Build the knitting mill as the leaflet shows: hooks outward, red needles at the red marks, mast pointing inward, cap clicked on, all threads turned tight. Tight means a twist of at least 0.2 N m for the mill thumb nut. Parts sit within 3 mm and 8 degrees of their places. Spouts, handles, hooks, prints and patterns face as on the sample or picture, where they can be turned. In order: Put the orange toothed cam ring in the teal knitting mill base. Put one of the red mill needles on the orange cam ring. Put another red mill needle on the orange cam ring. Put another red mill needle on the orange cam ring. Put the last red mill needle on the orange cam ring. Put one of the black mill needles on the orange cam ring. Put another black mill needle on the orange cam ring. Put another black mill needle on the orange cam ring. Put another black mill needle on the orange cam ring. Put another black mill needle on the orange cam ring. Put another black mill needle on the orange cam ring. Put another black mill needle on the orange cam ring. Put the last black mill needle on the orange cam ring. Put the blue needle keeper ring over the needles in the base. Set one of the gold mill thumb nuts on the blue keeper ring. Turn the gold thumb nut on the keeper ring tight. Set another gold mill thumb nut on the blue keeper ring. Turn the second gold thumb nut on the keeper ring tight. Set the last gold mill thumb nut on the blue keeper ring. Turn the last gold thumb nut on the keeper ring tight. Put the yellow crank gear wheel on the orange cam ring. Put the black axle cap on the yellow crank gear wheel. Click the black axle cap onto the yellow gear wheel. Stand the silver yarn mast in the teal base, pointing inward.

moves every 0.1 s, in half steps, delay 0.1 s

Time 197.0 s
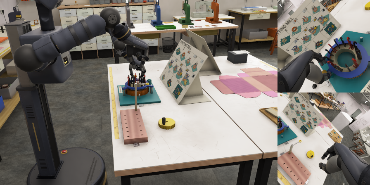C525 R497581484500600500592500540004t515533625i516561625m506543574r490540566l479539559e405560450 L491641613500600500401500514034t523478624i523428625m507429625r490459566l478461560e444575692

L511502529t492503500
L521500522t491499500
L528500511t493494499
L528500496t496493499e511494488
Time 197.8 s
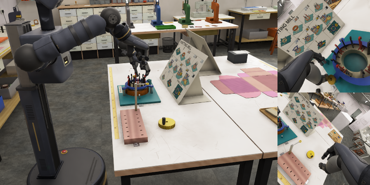C525 R497581485500600500592500540004t515533625i516561625m506543574r490540566l479539559e406560450 L498641616500600500401500514033t511477624i523428625m507429625r490459566l478461560e443575693

hold
Lt504500500
Lt504501500
L499500491t504502500
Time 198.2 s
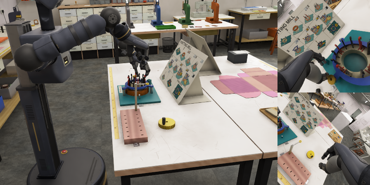C525 R497581485500600500592500540004t515533625i516561625m506543574r490540566l479539559e406560450 L498641616500600500401500514031t513475624i523428625m507429625r490459566l478461560e443575693

L495500477t504503500
L488500470
L476500473t505506501
L467502486t505509502
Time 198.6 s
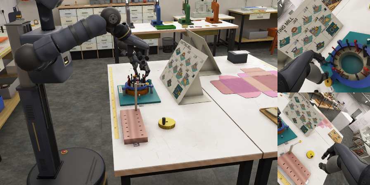C525 R498581485500600500592500540004t515533625i516561625m506543574r490540566l479539559e406560450 L497641612500600500401500514027t515471623i523428625m507429625r490459566l478461560e445575691

L465502505t503510502
L474502519t499510501
L484502527t497507500
L497502528t495503500
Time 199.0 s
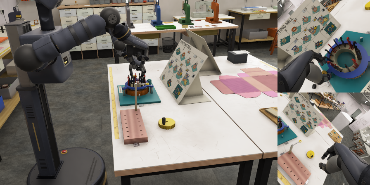C525 R497581485500600500592500540004t515533625i516561625m506543574r490540566l479539559e405560450 L491641613500600500401500514038t521482625i523428625m507429625r490459566l478461560e444575692

L507500526t495499500
L517500520t496497500
L525500513t497495500e496492505
L527500502t498494499
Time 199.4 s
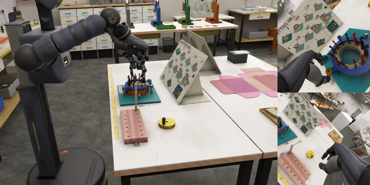C525 R497581485500600500592500540004t515533625i516561625m506543574r490540566l479539559e406560450 L493641618500600500401500514041t514485625i523428625m507429625r490459566l478461560e441576696

L527498487t500493499
L520500475t502494499
L507500467t504495500
L488500467t505497500
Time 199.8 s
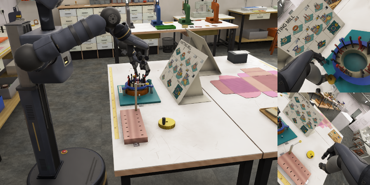C525 R497581485500600500592500540004t515533625i516561625m506543574r490540566l479539559e406560450 L498641615500600500401500514032t510476624i523428625m507429625r490459566l478461560e443575693

L474500474t507501501
L467502486
L466504503t505509502
L470504517t502511502
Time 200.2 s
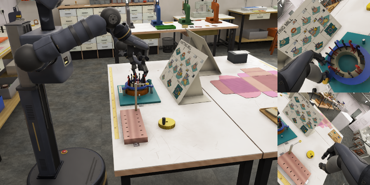C525 R497581484500600500592500540004t515533625i516561625m506543574r490540566l479539559e406560450 L494641611500600500401500514025t518469623i523428625m507429625r490459566l478461560e446575690

L481504526t498512502
L490504525t495511501
L496502517t492507500
Lt491502500
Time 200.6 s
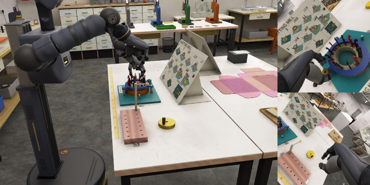C525 R497581485500600500592500540004t515533625i516561625m506543574r490540566l479539559e405560450 L491641614500600500401500514039t521483625i523428625m507429625r490459566l478461560e443576694

Lt493499500
Lt495497500
Lt497496500
Lt499495499
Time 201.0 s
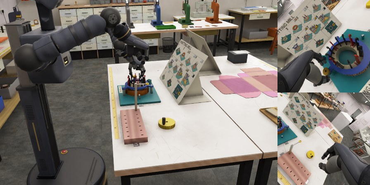C525 R497581485500600500592500540004t515533625i516561625m506543574r490540566l479539559e406560450 L491641615500600500401500514039t512483625i523428625m507429625r490459566l478461560e442576694

L496500509t501495499e492494510
L493500526t501494499e480494520
L499498532t501495499
L514498526t502498500
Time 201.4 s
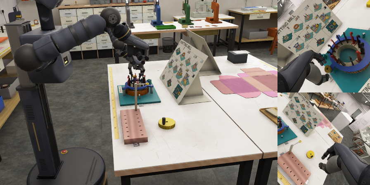C525 R497581485500600500592500540004t515533625i516561625m506543574r490540566l479539559e406560450 L490641618500600500401500514034t513478624i523428625m507429625r490459566l478461560e440575696

L530500509t502500500
L536500486
L531500471
L522500467
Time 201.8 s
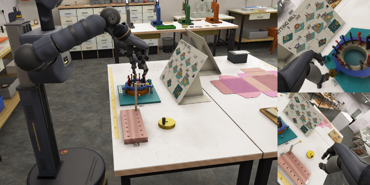C525 R497581485500600500592500540004t515533625i516561625m506543574r490540566l479539559e406560450 L496641619500600500401500514033t514477624i523428625m507429625r490459566l478461560e440575696

L508500469
L494500468t505500501
L482500471e511494488
L468502480t506505501e503494498
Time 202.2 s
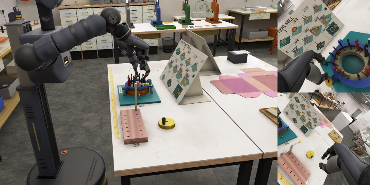C525 R497581485500600500592500540004t515533625i516561625m506543574r490540566l479539559e406560450 L498641613500600500401500514028t512472623i523428625m507429625r490459566l478461560e445575691

L465502497t505508502
L468504513t503511502
L477504524t499511501
L488504529t496510501
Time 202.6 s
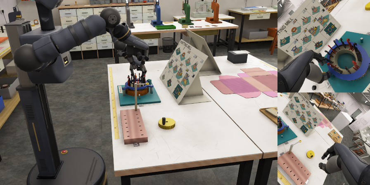C525 R497581484500600500592500540004t515533625i516561625m506543574r490540566l479539559e405560450 L492641612500600500401500514032t522476625i523428625m507429625r490459566l478461560e445574691

L502502529t493506500
L513500527t492501500
L520500520t494497499
L527500509t496494499
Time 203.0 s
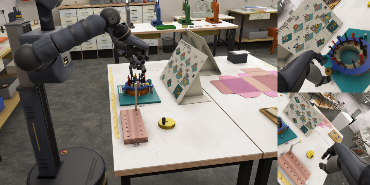C525 R497581485500600500592500540004t515533625i516561625m506543574r490540566l479539559e406560450 L493641618500600500401500514041t515485625i523428625m507429625r490459566l478461560e441575695

L527500494t499494499
L523500480t501495500
L511500472t502496500e521494477
L498500468t505496500e519492478
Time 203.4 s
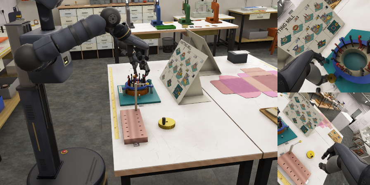C525 R497581485500600500592500540004t515533625i516561625m506543574r490540566l479539559e406560450 L498641616500600500401500514036t510480624i523428625m507429625r490459566l478461560e443575694

L485500469t507498501
L472502478t508502501
L464502492t507506502
L466504510t504509502
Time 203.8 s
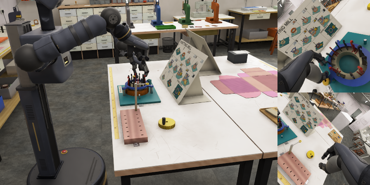C525 R498581484500600500592500540004t515533625i516561625m506543574r490540566l479539559e406560450 L495641611500600500401500514026t516470623i523428625m507429625r490459566l478461560e446574690

L475504521t500510502
L485502529t496510501
L498502530t494508500
L509502530t492504500
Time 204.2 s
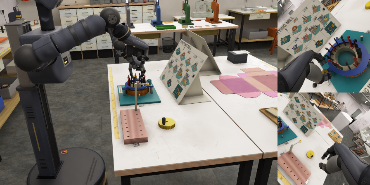C525 R497581484500600500592500540004t515533625i516561625m506543574r490540566l479539559e405560450 L491641614500600500401500514037t522481625i523428625m507429625r490459566l478461560e443575693

L520502523t491499499
L526500514t493495499
L529500501t496493499
L526500486t499493500
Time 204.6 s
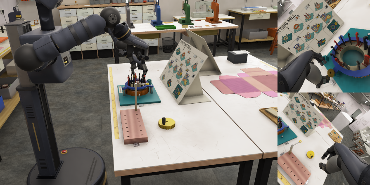C525 R497581485500600500592500540004t515533625i516561625m506543574r490540566l479539559e406560450 L495641618500600500401500514039t512483624i523428625m507429625r490459566l478461560e441575696

L514500474t501495500e521492477
L501500468t503496500
L488500470t505499500
L475502476t507502501
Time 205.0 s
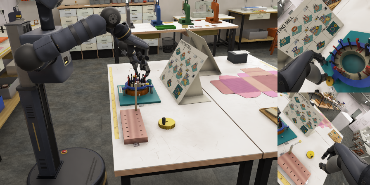C525 R497581485500600500592500540004t515533625i516561625m506543574r490540566l479539559e406560450 L498641613500600500401500514029t509473623i523428625m507429625r490459566l478461560e445574691

L466502488t508505501
L464502504t507509502
L470504517t505514503
L477504524t502519504
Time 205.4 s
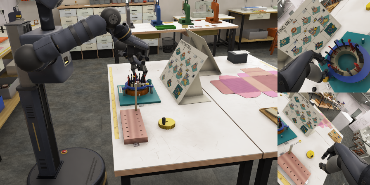C525 R498581484500600500592500540004t515533625i516561625m506543574r490540566l479539559e405560450 L494641612501600500401501514019t519463621i523428625m507429625r490459566l478461560e445575691

L476506525499492503500t496516504i500502500m500502500
L468506520501476502500t492519504
L468506516501454502500t490523504e518498479
R497496507 L476508515501430502500t487528505e536498456
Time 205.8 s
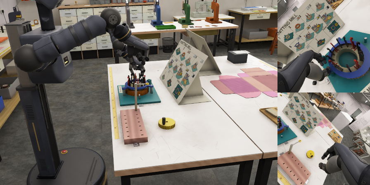C525 R498582484500600500592500539004t515533625i516561625m506543574r490540566l479539559e405560450 L490640614501600499400501502016t528461621i523430625m507431625r490459566l478461560e444575693

L490506511500436500500t486521502
R502500499 L500500500502466499500t494499499
Lt499490499
Lt502489499
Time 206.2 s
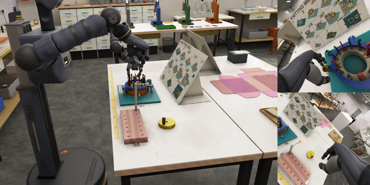C525 R498581485500600500592500540004t515533625i516561625m506543574r490540566l479539559e406560450 L488641616501600500406501466038t513484625i523430625m507431625r490459566l478461560e449575685

R496498500 L497500499
L500502500498480501500
R501500502 L500502500498442501500t501499500
L502500499501428502500t501493500i500507500m500508500e536506441
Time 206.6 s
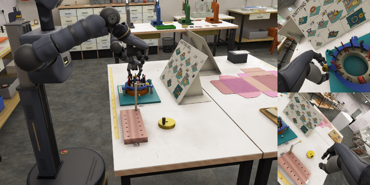C525 R497581485500600500592500540004t515533625i516561625m506543574r490540566l479539559e405561450 L488641616500600499410500455030t514476624i523430625m507431625r490459566l478461560e451576684

L501498497503444501500t501498500i500501500m500501500
L500498500502470499500t501489498i500505499m499505499r500500498l501500499e513488473
L499500503500494500500t502480494i499509498m499509497r500500497l501500497e502476489
L499498503500516500500t502474490i499513496m499513495e494480509
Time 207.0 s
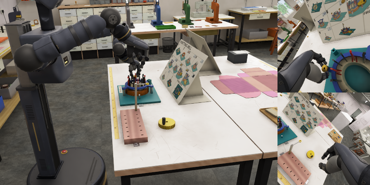C525 R497582484500600500592500540004t515533625i516561625m506543574r490540566l479539559e406560450 L488641615500600500431500428020t516471624i523435625m506436624r490459565l479461559e456576674

L499498503500538500500t502475491i499510497r500500497l501500497
L501500502500556500500i499510497r500500497
L499498503500566500500t500476491r500500497l500500498
L499498503500572500500t498476491i498510497r500500497l500500498
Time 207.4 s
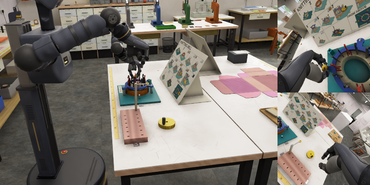C525 R497581485500600500592500540004t515533625i516561625m506543574r490540566l479539559e406560450 L488641615500600500412500452015t520468624i524437625m505438624r490460561l479460555e454573679

L501498502499574498500t495477491l500500498
L501498502499576498500i498512496m501508497r500499497l500499498
L501498502500578500500t492477491l500499498
L501498502500576500500e453496549
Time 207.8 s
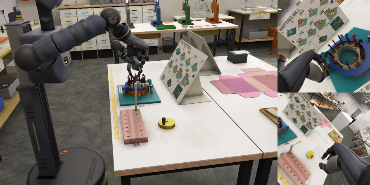C525 R497581485500600500592500540004t515533625i516561625m506543574r490540566l479539559e406560450 L488641615500600500400500504015t523468623i523436625m506439624r491459558l479460553e444574692

L499500503499572498500t489477491r499499499l500499499
L500498500499554498500
L501498497497526499500
Lt491478491m500506497r500499499
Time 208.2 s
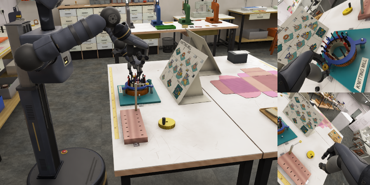C525 R497581485500600500592500540004t515533625i516561625m506543574r490540566l479539559e406560450 L488641616500600500411500545015t521468624i524435625m506440624r490458557l478459551e436573700

hold
Lt489477491r500499499
hold
hold
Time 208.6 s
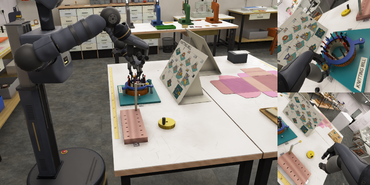C525 R497581485500600500592500540004t515533625i516561625m506543574r490540566l479539559e406560450 L488641616500600500411500546015t519468624i524435625m505440624r490457556l478459551e436573700

Lt495488496i499507498m501503499
L501500497502500499500t501500500i500499500m500501500
L500500496500498500500t501501500i500498500m500498500
L500500496500492500500t500502500i500497500m500497500
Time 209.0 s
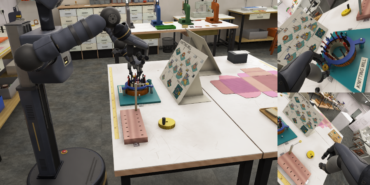C525 R497581485500600500592500540004t515533625i516561625m506543574r490540566l479539559e406560450 L488641616500600500411500546018t520470624i524434625m505440624r490457556l478459551e436573700

L498500497500466500500t499503500i500496500m500495500
L499500498501434502500i500498500e537498465
L499500498501408502500m500498500
L501498497502394499500t499502500i500501500m500498500r500501501l500501501e567500424
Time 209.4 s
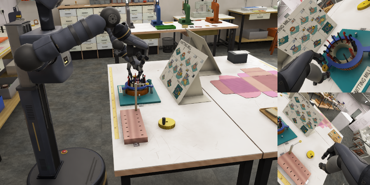C525 R497581485500600500592500540004t515533625i516561625m506543574r490540566l479539559e406560450 L488641616499600500401499513025t520473624i524431625m505435624r490457556l478459551e440574697

L502500499502388499500t497502500m501497501r500501502l500501504
L502500499502392499500t495496500i500503500m501502501r500502510l501502508e561506409
L500498500502418499500t496496500i500505500
L500498500502448499500t498496500m501504500
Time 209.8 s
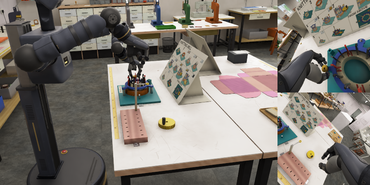C525 R497581485500600500592500540004t515533625i516561625m506543574r490540566l479539559e406561450 L488641615500600499420499440023t516472624i524433625m506434625r490460563l479461557e453575680

Lt500501500i500504500m500504500
L499500503502502499500i500505500m500500501
L498500501502526499500t501490498i499503499m500503499r500500499l500500499
L498500501501546502500t502479493i499507497m500508496r500500497l500500497
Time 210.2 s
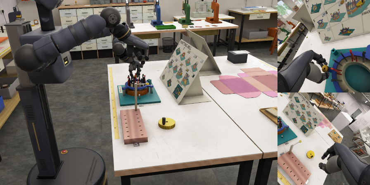C525 R497581485500600500592500540004t515533625i516561625m506543574r490540566l479539559e406561450 L488641615501600500427500431021t515473624i524437626m506437626r490460566l479461559e456576675

L498500501500560500500t502479493
L501498502500568500500t500482495i499508498r500500497l501499497e465488556
L501498502500572500500t498481493i498509497m500508496r500500497
L501498502500574500500t496478492i498511496m500509496l501499498
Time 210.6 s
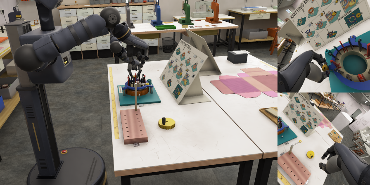C525 R497581485500600500592500540004t515533625i516561625m506543574r490540566l479539559e406561450 L488641615500600501404500471016t520469624i524437625m506438625r490460562l479460556e450574684

L501498502498574501500t495476491i498511496m499510496r500500497l500500498e451498557
L499498503497574499500t492477491l500500498
L499498503497572499500t490477491i499512496r500499497l500500498
L500498504499562498500t488479491l500499498e466494529
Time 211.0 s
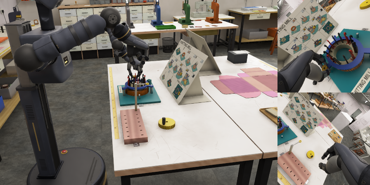C525 R497581485500600500592500540004t515533625i516561625m506543574r490540566l479539559e406560450 L488641615500600500403500525012t525466623i523438625m504439624r490460559l479460553e441574696

L502498503499538498500t485481492r500499498
Lt482481492m502510496l500499499
L501498502498504501500m502509496r499499499l500499499
hold
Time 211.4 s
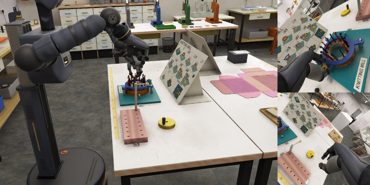C525 R497581485500600500592500540004t515533625i516561625m506543574r490540566l479539559e406560450 L488641615501600500411501546011t526465623i524438625m505439624r490459557l478459552e436573700

hold
Lt483481491i498508497m500512494r500499499
Lt493486495i499505499m500510496
Lt497495499i500501500m500504499
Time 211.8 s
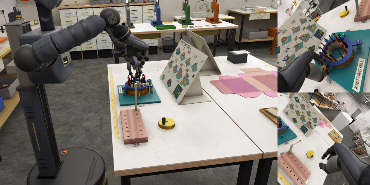C525 R497581484500600500592500540004t515533625i516561625m506543574r490540566l479539559e405560450 L487641614500600499412501548011t522465623i524441624m506436625r490458556l478458551e436573700

Lt501501500i500499500m500499500r500501501
Lt500502500i500498500m500498500
Lt499503500i500497500m500497500
Lt498504500i500496500m500496500
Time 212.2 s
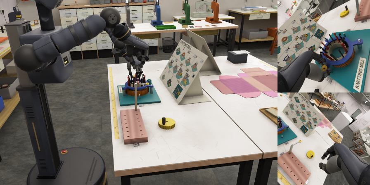C525 R497581485500600500592500540004t515533625i516561625m506543574r490540566l479539559e406560450 L487641615500600500412501548016t525468624i524438625m506434625r490458557l478458551e436573700

Lt494507500i500493500m500496500r500502503l500502504
L501500502t491508501i499493501r500501506l500501503
Lt493505501i499496501l501502505
Lr500501503l500500503
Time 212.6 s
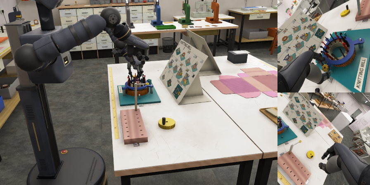C525 R497581485500600500592500540004t515533625i516561625m506543574r490540566l479539559e406560450 L488641616500600500412500547030t517476624i524430625m506430625r490460561l478459554e436573700

Li500501500r500500502l500500503
Lr500500502l500500502
L500498500r500500502
L500488500r500500502
L500474500l501500501
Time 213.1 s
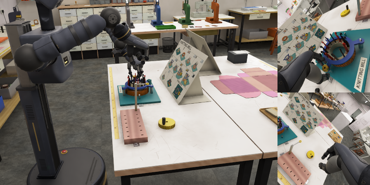C525 R497581485500600500592500540004t515533625i516561625m506543574r490540566l479539559e406560450 L488641616500600500412500547031t516477625i524430625m506430625r490460565l478460558e436573700

L499454498
L497442499l500501501
L498448501l500501501
L500466500
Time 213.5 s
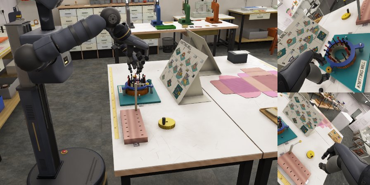C525 R497581485500600500592500540004t515533625i516561625m506543574r490540566l479539559e406560450 L488632615500600499412500547031t516477625i524430625m506430625r490460566l479460559e434569701

L500484500
hold
hold
hold
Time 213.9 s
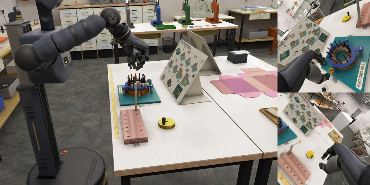C525 R497581485500600500592500540004t515533625i516561625m506543574r490540566l479539559e406560450 L488628615500600500412500547031t516477625i524430625m506430625r490460566l479461560e434568701

B500500504
B500500514
L501500502 B500500529
B500500543
R502498506 L500500504 B500500555
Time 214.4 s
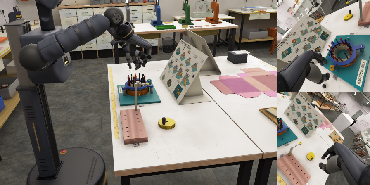C525 R501581490500600500590500543004t515533625i516561625m506543574r490540566l479539559e411560452 L486628620500600500410500544031t516477625i524430625m506430625r490460566l479461560e429568704

L499500506 B500500564
B500500570
R499500503 B500500572
B500500570
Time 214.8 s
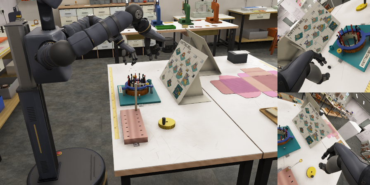C525 R516581518500600500580500559004t515533625i516561625m506543574r490540566l479539559e434560463 L477628643500600500403500526031t516477625i524430625m506430625r490460566l479461560e405568714

R500500500 B500500566
B500500558
B500500547
R500500496 B500500534
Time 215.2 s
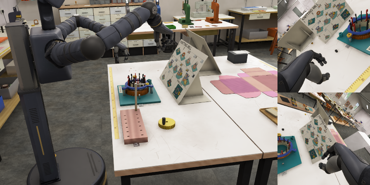C525 R526581550500600500567500574004t515533625i516561625m506543574r490540566l479539559e457560480 L462628665500600500400500506031t516477625i524430625m506430625r490460566l479461560e377568720

L501500497501500502500 B500500520
R500500496 L502500496 B503500507
R500500496 L502498496 B513500500
B528500499
